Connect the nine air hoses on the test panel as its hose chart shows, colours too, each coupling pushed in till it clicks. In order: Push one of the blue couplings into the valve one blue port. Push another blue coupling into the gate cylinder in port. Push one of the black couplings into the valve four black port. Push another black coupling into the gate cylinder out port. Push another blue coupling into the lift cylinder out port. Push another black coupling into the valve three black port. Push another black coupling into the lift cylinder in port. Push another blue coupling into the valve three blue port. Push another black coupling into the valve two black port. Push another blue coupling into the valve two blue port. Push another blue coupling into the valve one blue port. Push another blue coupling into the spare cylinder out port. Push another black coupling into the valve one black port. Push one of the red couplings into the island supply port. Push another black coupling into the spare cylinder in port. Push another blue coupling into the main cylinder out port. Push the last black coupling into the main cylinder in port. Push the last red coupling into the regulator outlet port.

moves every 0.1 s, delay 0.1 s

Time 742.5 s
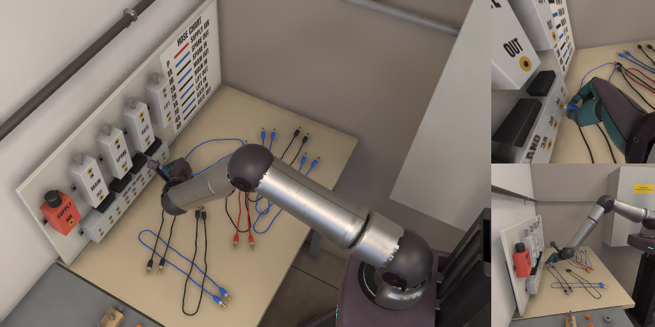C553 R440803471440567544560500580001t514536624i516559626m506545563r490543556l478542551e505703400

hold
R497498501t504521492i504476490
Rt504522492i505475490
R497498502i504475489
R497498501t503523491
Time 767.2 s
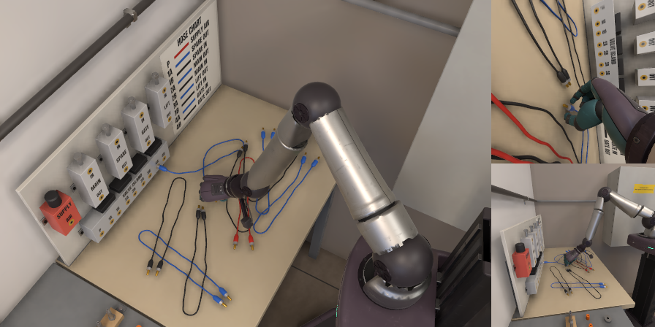C553 R477814456495586551401500490013t515527624i515567626m507543571r490542564l478540558e538686427

R500493504481502500500t500501500m500500502
R501491505477502500500m500500502r500499501
R501490507475502500500m500501502r500499501l500500501
R501489508474502500500
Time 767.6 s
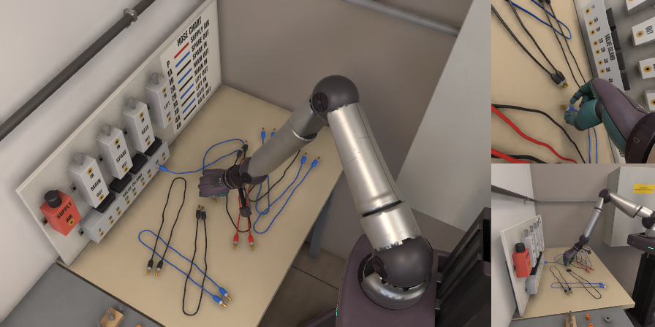C553 R476813456496594534400499492012t515528624i515566626m507543573r490541565l479539559e548687434

R501489508474502500500
R501490508474503500500
R501492507474502500500
R501494506473502500500e528540515
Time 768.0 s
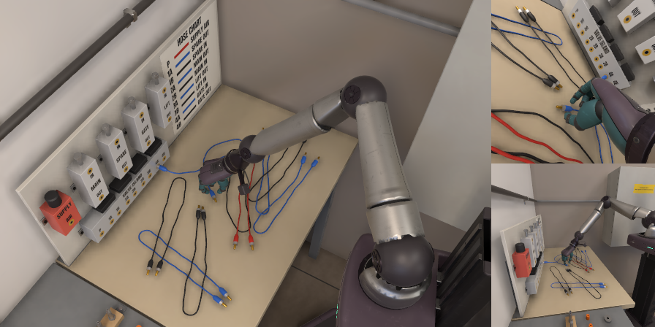C553 R476810457498600508400498495012t515528624i515566626m507544574r490540566l479539560e566697444

R501497505473502500500e518540512
R501498504473502500500
R501500504474502500500
R501500503474502500500
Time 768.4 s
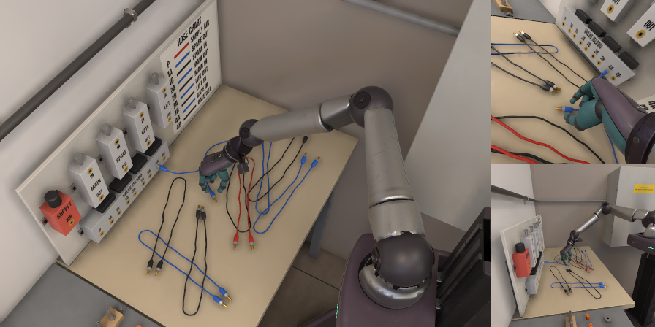C553 R476810458498598479400498498012t515528624i515566626m507544574r490540566l479539560e573709448

R500500503474503500500
R500501503474503500500
R500501503474502500500
R501502503475502500500
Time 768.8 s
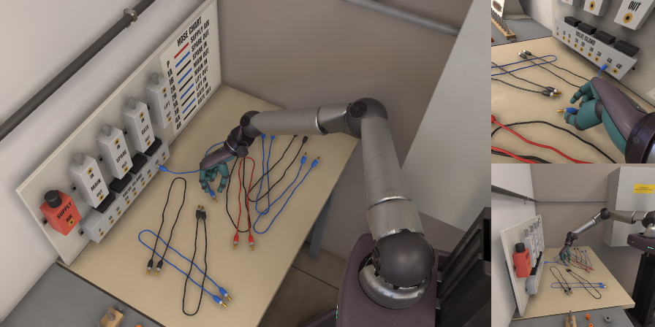C553 R476810458498588453400498501012t515528624i515566626m507544574r490540566l479539560e573720449

R501502503477502500500
R501501502481502499500
R501501501485501499500
hold
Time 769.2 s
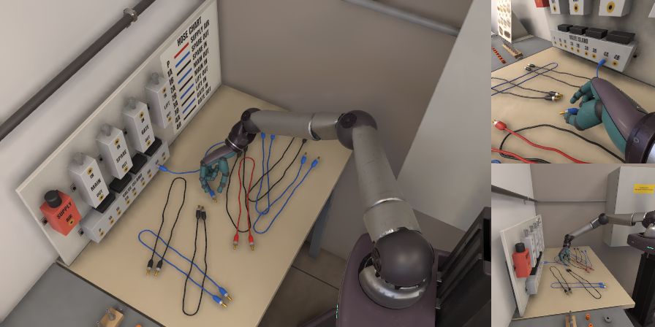C553 R476810459497575434400499503012t515528624i515566626m507544574r490540566l479539560e569731449

R501500499495500500500
hold
hold
hold
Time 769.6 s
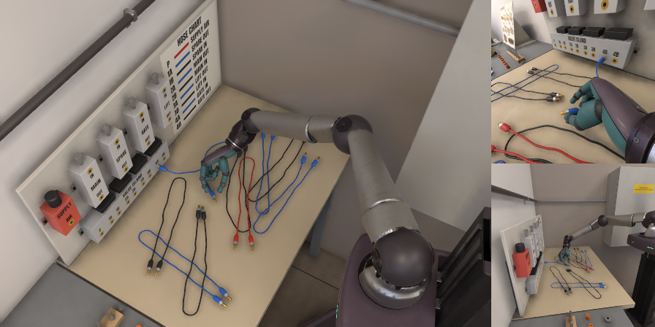C553 R476810459497571429400500503012t515528624i515566626m507544574r490540566l479539560e567734449

hold
hold
hold
R500499499
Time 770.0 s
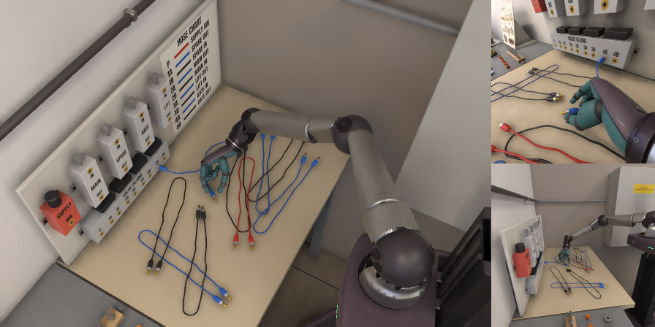C553 R476810459497571429400500503012t515528624i515566626m507544574r490540566l479539560e567735449

hold
hold
hold
hold
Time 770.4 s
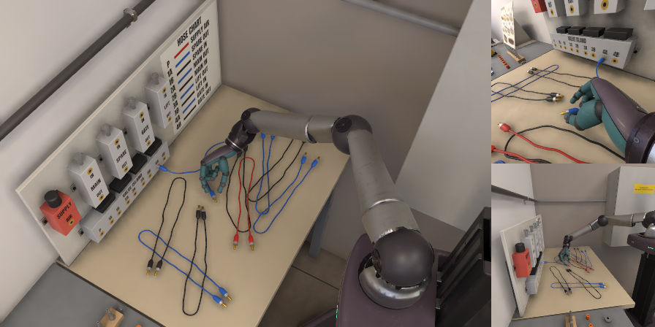C553 R476810459497571429400500503012t515528624i515566626m507544574r490540566l479539560e567735449

hold
hold
hold
hold
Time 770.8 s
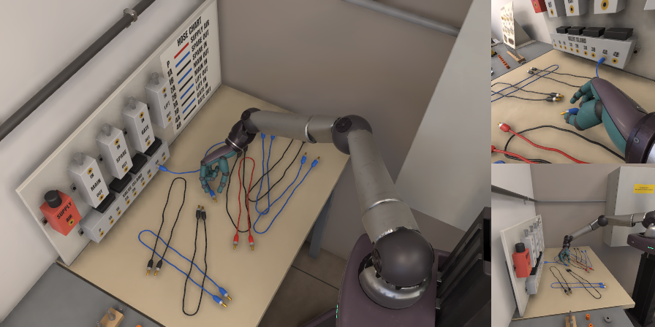C553 R476810459497571429400500503012t515528624i515566626m507544574r490540566l479539560e567735449

hold
hold
hold
hold
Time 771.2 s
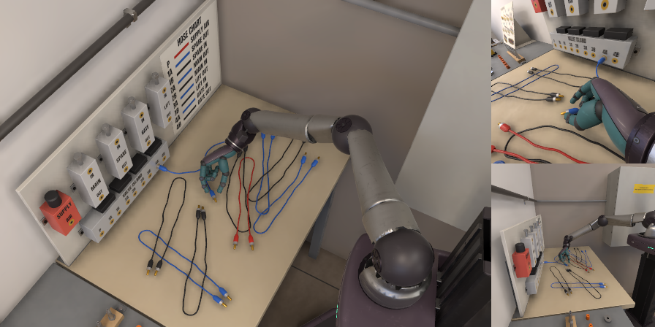C553 R476810459497571429400500503012t515528624i515566626m507544574r490540566l479539560e567735449

hold
hold
hold
hold
